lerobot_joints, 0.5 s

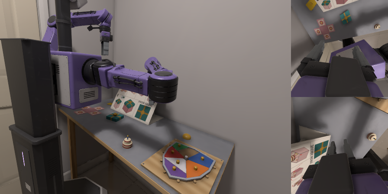R joints 104 105 88 141 -42 -127 155, 311 -377 183, 1 -6 -100, -96 -27 0, 28. L joints 155 15 79 95 10 -116 76, 295 -22 441, 0 0 -100, -61 -79 0, 94. Torso joints 687. Base. Camera -387 -677 399, 87 43 -24, 46 -88 8
{"right_j1.pos": 104.1, "right_j2.pos": 105.1, "right_j3.pos": 87.5, "right_j4.pos": 140.5, "right_j5.pos": -42.2, "right_j6.pos": -126.7, "right_j7.pos": 154.7, "right_grip.pos": 30, "left_j1.pos": 154.5, "left_j2.pos": 15.5, "left_j3.pos": 78.8, "left_j4.pos": 95.2, "left_j5.pos": 10.4, "left_j6.pos": -115.6, "left_j7.pos": 76.1, "left_grip.pos": 100, "t1.pos": 687.2, "forward.pos": 0.0, "left.pos": 0.0, "turn_left.pos": 0.0}

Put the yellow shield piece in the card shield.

{"right_j1.pos": 103.7, "right_j2.pos": 66.4, "right_j3.pos": 85.1, "right_j4.pos": 132.2, "right_j5.pos": -45.4, "right_j6.pos": -116.2, "right_j7.pos": 165.4, "right_grip.pos": 30, "left_j1.pos": 154.5, "left_j2.pos": 15.5, "left_j3.pos": 78.8, "left_j4.pos": 95.3, "left_j5.pos": 10.4, "left_j6.pos": -115.6, "left_j7.pos": 76.1, "left_grip.pos": 100, "t1.pos": 687.1, "forward.pos": -0.1, "left.pos": 0.0, "turn_left.pos": 0.0}
